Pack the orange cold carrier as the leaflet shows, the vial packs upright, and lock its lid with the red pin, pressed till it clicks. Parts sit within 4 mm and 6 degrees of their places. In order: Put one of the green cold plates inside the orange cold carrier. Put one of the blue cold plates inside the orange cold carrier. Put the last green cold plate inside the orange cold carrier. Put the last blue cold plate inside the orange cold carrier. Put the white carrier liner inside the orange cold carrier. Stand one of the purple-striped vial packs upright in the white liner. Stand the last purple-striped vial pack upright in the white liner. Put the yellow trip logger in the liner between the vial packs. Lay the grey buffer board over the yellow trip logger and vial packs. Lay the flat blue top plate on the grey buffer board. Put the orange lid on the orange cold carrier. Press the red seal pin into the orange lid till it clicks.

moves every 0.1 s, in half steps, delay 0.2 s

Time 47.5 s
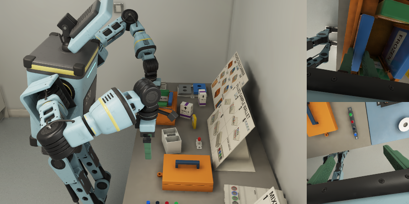C531 R496676457500600500495500400110e428647433 L495734638500600501599500488022e465630689

L500498500
hold
hold
hold
L500500500500500500510
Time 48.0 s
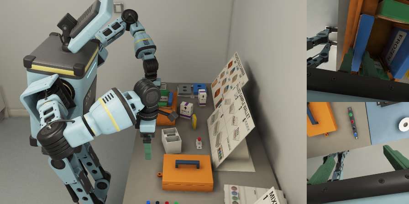C531 R496676457500600500495500400110e428647433 L495734638500600501599501488022e465630689

hold
hold
L500488500
L500474500
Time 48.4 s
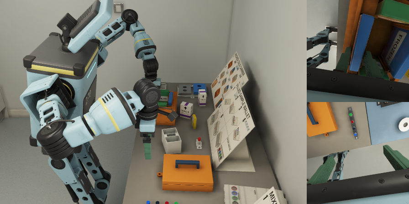C531 R496676457500600500495500400110e428647433 L495734638500600501599500488032e465630689

L500466500
L497470500
L500480500
L500492500
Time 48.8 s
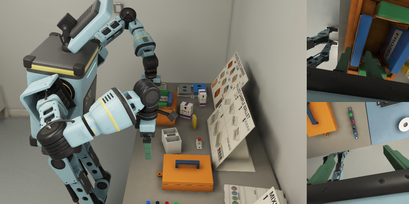C531 R496676457500600500495500400110e428647433 L495729638500600501599500488032e463628690

hold
hold
L504482511
L510462526
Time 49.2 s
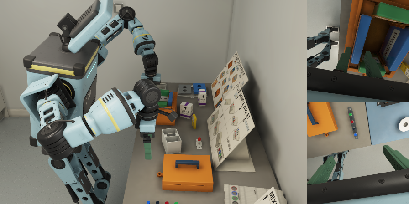C531 R496676457500600500495500400110e428647433 L495727638500600501599501488032e462626691

L515440542
L519426553
L523418559
L523418561
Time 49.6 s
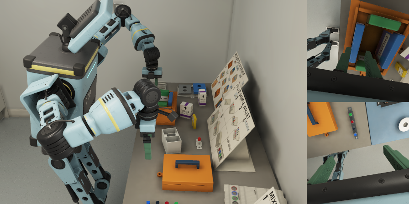C531 R496676457500600500495500400110e428647433 L497717645500600501599500488032e456625695

L523418561
L523420561500500500500
L525420565e467504520
L525422568
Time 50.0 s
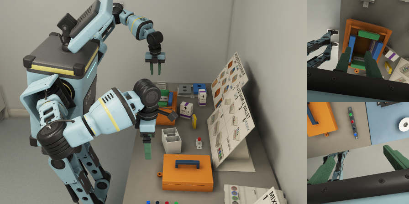C531 R496676457500600500495500400110e428647433 L502700658500600501599500488032e444623702

L525426568
L523434561500500500500
L520448549
L512464533
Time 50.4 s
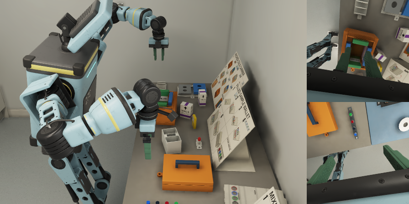C531 R496676457500600500495500400110e428647433 L507684672500600500599500488032e438623705

L506482518
hold
hold
hold
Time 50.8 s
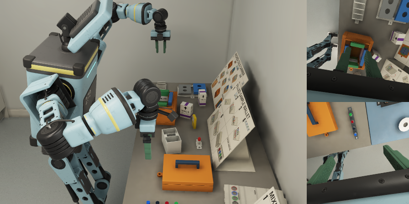C531 R496676457500600500495500400110e428647433 L510677678500600500599500488032e437622705

hold
B500501500
B501503501
B501506501
B501508502
B502510502
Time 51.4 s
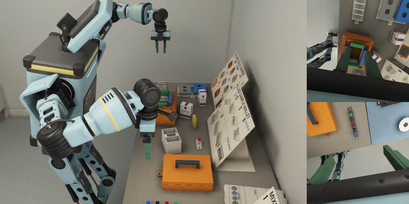C531 R497676458500600500495500400110e428647433 L510677679500600500599500488032e438622705

B502512503
B503515503
B503517504
B503519504
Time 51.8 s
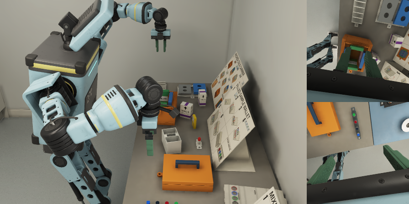C531 R498676462500600500495500400110e430647437 L510677684500600500599500489032e438622709

B503520505
B504522505
B505524506
B505526506
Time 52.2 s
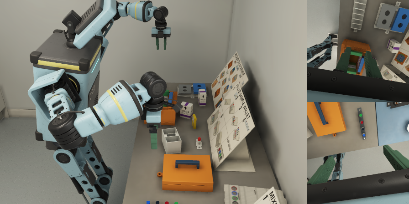C531 R501676472500600500497500400110e434647446 L511677693500600500599500490032e438622718

B505528507
B505530507
B505532507
B505533507
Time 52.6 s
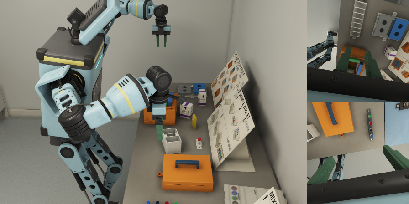C531 R506676484500600500498500400110e439647457 L511677706500600500600500492032e438622729

B506534508
B506535509
B507537509
B507537508
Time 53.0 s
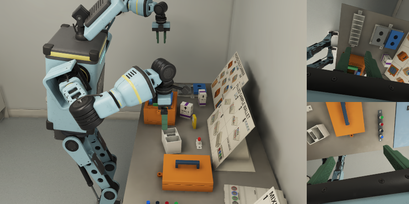C531 R511676500500600500501500400110e444647472 L511677722500600500600500494032e437622744

B507538508
B506539509
B506540510
B507540510
